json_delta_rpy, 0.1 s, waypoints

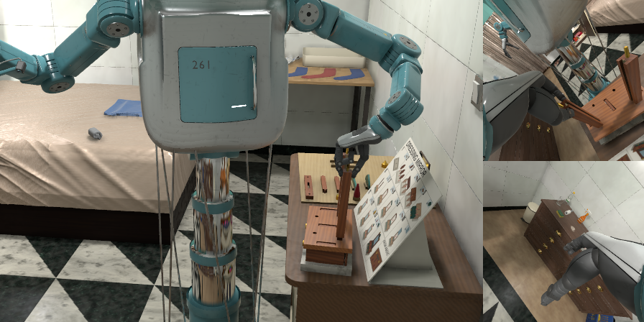R 189 -541 395, 0 1 -100, 100 -1 0, 96, tips 15 -12 123, 21 106 124, 4 106 125. L 241 313 278, -3 -6 -100, 36 93 -7, 7, tips 15 -31 124, 15 -61 125, 7 -45 63. Base. Camera 1463 -215 832, -91 19 -38, 20 98 1

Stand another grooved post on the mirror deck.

{"right": {"position": {"x": 0.7, "y": 0.4, "z": -0.1}, "rotation": {"roll": 0.1, "pitch": 0.2, "yaw": 0.5}, "thumb": {"thumb_x": 0.0, "thumb_y": 0.1, "thumb_z": 0.0}, "index": {"index_x": 0.0, "index_y": -0.1, "index_z": 0.0}}, "left": {"position": {"x": -4.3, "y": -1.3, "z": -2.0}, "rotation": {"roll": 0.0, "pitch": -1.2, "yaw": 0.0}, "grip": 0.00, "thumb": {"thumb_x": 4.4, "thumb_y": -36.3, "thumb_z": -17.2}, "index": {"index_x": 7.9, "index_y": 36.1, "index_z": -19.4}, "middle": {"middle_x": -0.1, "middle_y": 0.3, "middle_z": -0.1}}, "base": {"forward": 0.1, "left": -0.3, "turn_left": 0.0}}
